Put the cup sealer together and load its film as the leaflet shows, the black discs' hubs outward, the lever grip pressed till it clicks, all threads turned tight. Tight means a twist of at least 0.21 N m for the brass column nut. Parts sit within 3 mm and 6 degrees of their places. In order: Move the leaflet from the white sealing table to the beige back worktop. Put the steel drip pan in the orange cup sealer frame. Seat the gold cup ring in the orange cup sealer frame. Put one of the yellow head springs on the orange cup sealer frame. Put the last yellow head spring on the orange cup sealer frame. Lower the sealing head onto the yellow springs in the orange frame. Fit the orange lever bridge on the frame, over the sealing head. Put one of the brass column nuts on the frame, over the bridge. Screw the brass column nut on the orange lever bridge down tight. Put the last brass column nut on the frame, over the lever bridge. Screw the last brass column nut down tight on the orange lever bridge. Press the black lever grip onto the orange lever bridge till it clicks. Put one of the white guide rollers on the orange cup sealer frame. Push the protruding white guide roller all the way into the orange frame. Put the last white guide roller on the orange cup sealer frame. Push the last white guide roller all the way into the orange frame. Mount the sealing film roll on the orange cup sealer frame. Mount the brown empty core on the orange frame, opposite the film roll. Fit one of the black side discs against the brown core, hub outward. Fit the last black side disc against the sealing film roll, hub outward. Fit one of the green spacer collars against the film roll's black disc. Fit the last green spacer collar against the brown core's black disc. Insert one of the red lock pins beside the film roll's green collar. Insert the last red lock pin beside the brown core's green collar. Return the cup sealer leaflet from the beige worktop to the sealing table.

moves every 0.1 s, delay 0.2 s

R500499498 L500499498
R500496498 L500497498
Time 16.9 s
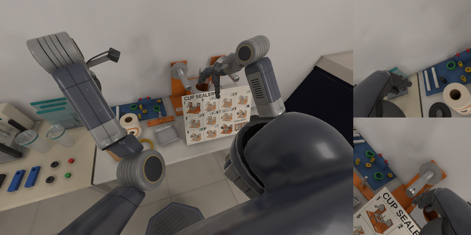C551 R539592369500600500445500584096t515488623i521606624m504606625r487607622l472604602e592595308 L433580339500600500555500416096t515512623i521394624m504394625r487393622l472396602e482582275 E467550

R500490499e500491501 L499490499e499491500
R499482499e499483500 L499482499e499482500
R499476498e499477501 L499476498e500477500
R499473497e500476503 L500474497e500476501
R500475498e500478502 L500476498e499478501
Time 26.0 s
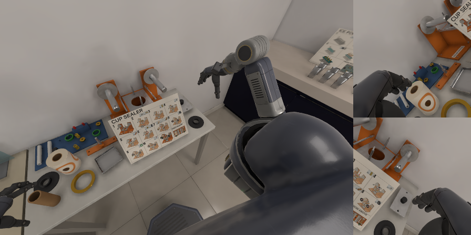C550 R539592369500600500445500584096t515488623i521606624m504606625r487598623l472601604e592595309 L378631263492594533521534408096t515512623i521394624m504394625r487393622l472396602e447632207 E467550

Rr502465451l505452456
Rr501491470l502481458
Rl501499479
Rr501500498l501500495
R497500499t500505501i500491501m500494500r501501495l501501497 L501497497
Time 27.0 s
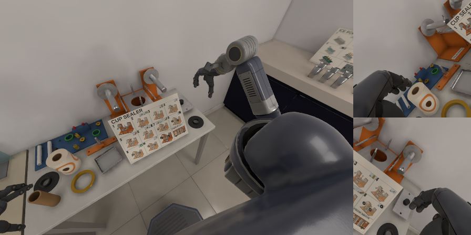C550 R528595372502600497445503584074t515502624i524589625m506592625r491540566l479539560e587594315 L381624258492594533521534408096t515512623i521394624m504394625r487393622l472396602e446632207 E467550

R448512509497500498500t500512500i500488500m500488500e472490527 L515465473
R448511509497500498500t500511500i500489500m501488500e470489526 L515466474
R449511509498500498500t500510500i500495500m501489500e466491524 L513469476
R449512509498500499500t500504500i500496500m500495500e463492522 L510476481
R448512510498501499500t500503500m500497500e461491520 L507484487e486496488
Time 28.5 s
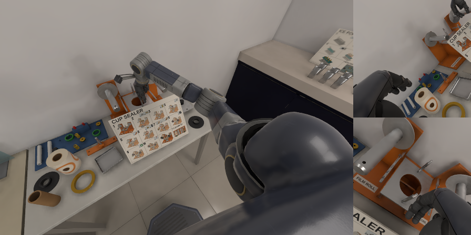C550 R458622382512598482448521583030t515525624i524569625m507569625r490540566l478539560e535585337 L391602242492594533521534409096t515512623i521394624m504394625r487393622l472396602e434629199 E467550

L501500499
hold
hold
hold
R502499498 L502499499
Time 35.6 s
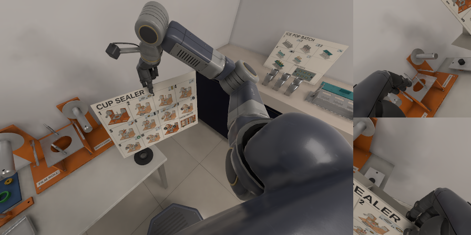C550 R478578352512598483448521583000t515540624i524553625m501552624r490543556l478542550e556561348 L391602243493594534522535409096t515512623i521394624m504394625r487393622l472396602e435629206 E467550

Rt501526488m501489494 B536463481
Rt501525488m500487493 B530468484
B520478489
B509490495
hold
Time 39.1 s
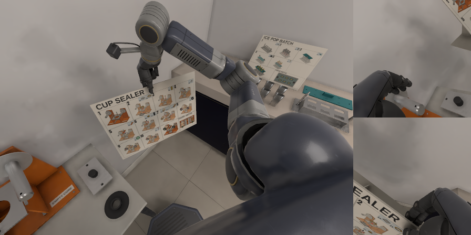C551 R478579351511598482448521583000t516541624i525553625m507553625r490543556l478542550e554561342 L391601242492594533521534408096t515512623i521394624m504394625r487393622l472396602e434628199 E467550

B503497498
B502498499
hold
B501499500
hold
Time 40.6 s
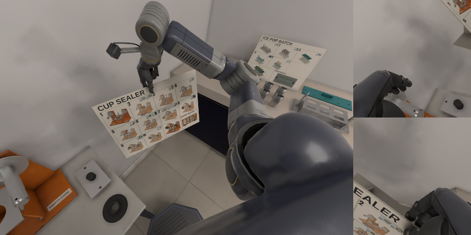C550 R478579351511598482448521583000t515540624i524553625m503552625r490543556l478542550e554561342 L391601242492594533521534409096t515512623i521394624m504394625r487393622l472396602e434628199 E467550

hold
hold
Ri496488494
hold
hold
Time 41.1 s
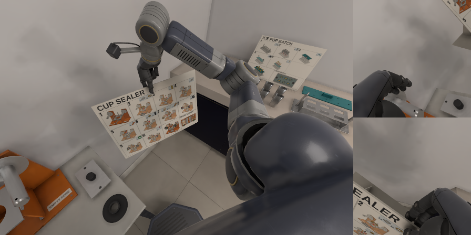C550 R478579351511598482448521583000t515540624i524553625m504552625r490543556l478542550e554561342 L391601242492594533521534409096t515512623i521394624m504394625r487393622l472396602e434628199 E467550

hold
hold
B500496500
B499485499
B499472498
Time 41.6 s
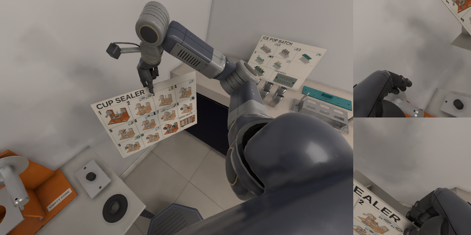C550 R478579351511598482448521583000t515540624i523553625m504552625r490543556l478542550e555561342 L391601242492594533521534409096t515512623i521394624m504394625r487393622l472396602e434628199 E467550

B498460497
B498451496
B497445495
Rt500525488 B497442495
B497443495
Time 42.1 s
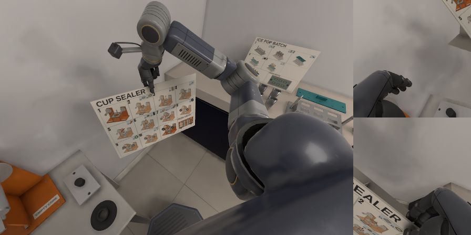C550 R478579352511598482448521583000t515540624i523553624m504552625r490543556l478542550e558562344 L392601242492594533521534408096t515512623i521394624m504394625r487393622l472396602e437628201 E467550

B498447496
B498454497
B498463497
B499474498
B500487499
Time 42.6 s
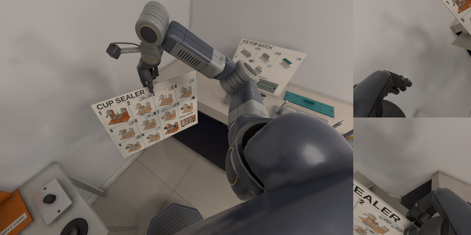C551 R477579351511598482448521583000t514540624i523553624m504552625r490543556l478542550e555561342 L390601241492594533521534408096t515512623i521394624m504394625r487393622l472396602e434628199 E467550

B503496498
B509498495
B516494492
B524490488
B532486484
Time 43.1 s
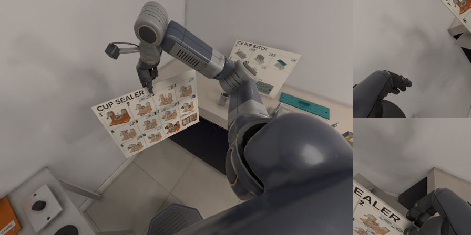C550 R477579352512598483448521583000t514540624i523553624m504552625r490543556l478542550e554561345 L390602242492594534522535409096t515512623i521394624m504394625r487393622l472396602e433629202 E467550

B539482481
Rt499525488m501486491 B544480478
B548478476
Ri497487494m500488493 B551477474
Rm499490495 B554476473
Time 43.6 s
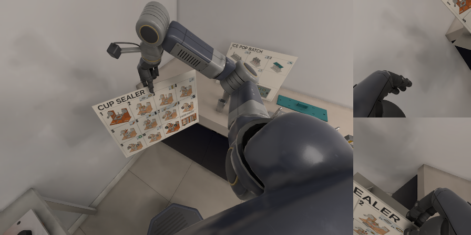C550 R477579352511598482448521583000t514540624i523553624m506552624r490543556l478542550e554561345 L391601242492594533521534408096t515512623i521394624m504394625r487393622l472396602e432628203 E467550

Rm500488493 B556475472
Ri499487495m501486492 B556474471
Ri499488495m498489495 B555475472
B553476473
Rt502525488m499487493 B551477474
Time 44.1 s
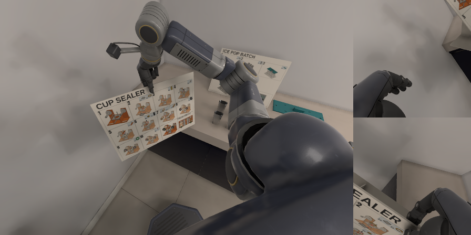C550 R478579351512598482448521583000t513540624i523552624m507553625r490543556l478542550e555561344 L391602242493594533521534408096t515512623i521394624m504394625r487393622l472396602e433628203 E467550

B547479476
Rm497488493 B541482479
Rt502525488m496489494 B535484482
B529487486
Rt503525488m497487493 B522491489
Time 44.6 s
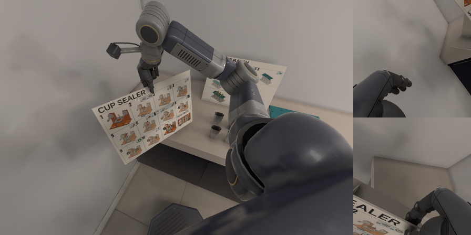C551 R478579351512598482448521583000t513540624i523551624m509553625r490543556l478542550e555561342 L391601241492594533521534408096t515512623i521394624m504394625r487393622l472396602e434628200 E467550

B514494493
Rm499486492 B507497497
hold
hold
hold
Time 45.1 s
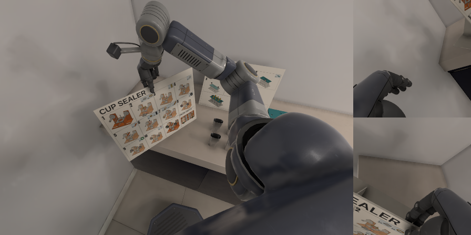C551 R478579351511598482448521583000t512540624i523552624m505553625r490543556l478542550e555561341 L391601241492594533521534408096t515512623i521394624m504394625r487393622l472396602e434628198 E467550

Rt505526488m500485492
hold
Rm499486492
Rm497489494
hold
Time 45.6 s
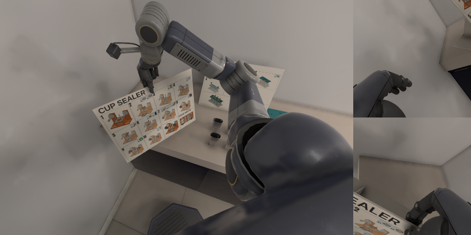C550 R477579351512598482448521583000t513540624i523552624m509553625r490543556l478542550e554561342 L391601242492594533521534409096t515512623i521394624m504394625r487393622l472396602e434628199 E467550

Rm498487493
hold
R500501508500504500500e502493500
R499503519500510500500e504487500
R500503527500515500500t505526488e499488501
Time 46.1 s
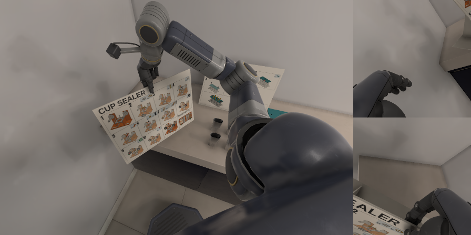C550 R477579352511598482449521583000t513540624i523551624m509553625r490543556l478542550e555560342 L391601242492594533521534409096t515512623i521394624m504394625r487393622l472396602e434628199 E467550

R500504530500517500500e494494502
R498505532501518500500e490497502
R498505532501518500500e487498502
R499506532500518500500e489498501
R500507531500518500500
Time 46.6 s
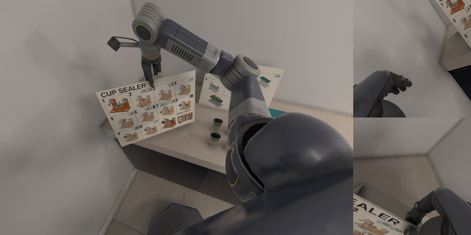C550 R476583368506598479476521595000t514540624i523552624m509553625r490543556l478542550e551557342 L391602242492594533521534409096t515512623i521394624m504394625r487393622l472396602e434628199 E467550

R500510521501513500500t506526488i498490496
R500514510501506501500
R500514507m496486492
R500512509
R498509512
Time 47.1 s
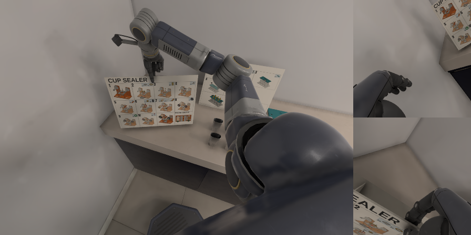C550 R475589380500598478497522598000t515540624i524552625m509553625r490543556l478542550e548558343 L391601242492594533521534409096t515512623i521394624m504394625r487393622l472396602e434628199 E467550

R497506516
R497505517
R498505516t506526488i497488495
R498504514
R498505513
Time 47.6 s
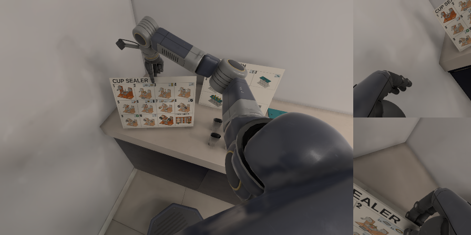C550 R474594389500598478497522598000t514540624i524552625m505553625r490543556l478542550e544560343 L391601242492594533521534409096t515512623i521394624m504394625r487393622l472396602e434628199 E467550

R498505513
R498505512
R498504511
R499504510
R500502506i496487494m500485491
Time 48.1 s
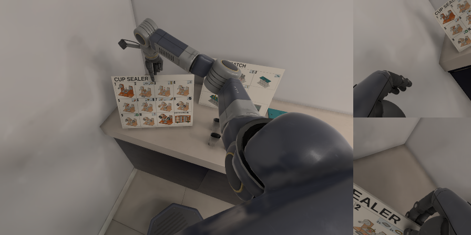C550 R472597396500598478497522598000t514540624i524552625m505553625r490543556l478542550e539560343 L391601242492594533521534409096t515512623i521394624m504394625r487393622l472396602e433628199 E467550

R500500501
hold
Rm498486492
hold
R501499499501501499500
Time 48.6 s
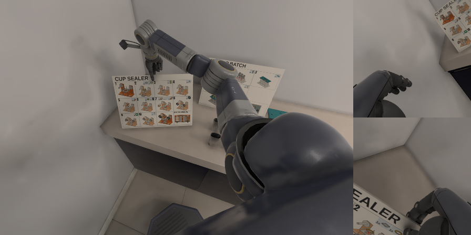C550 R472598399500598478497522598000t515540624i523553625m507553625r490543556l478542550e538560343 L391601242492594533521534409096t515512623i521394624m504394625r487393622l472396602e433628199 E467550

Rt504516494i498492497m501490495
R501499499500500500500t501503499i500499499m502497498
Rt501499500i500501500m501501500
Rt501498500i500502500m501502500
Rt501497500i500503500m500503500
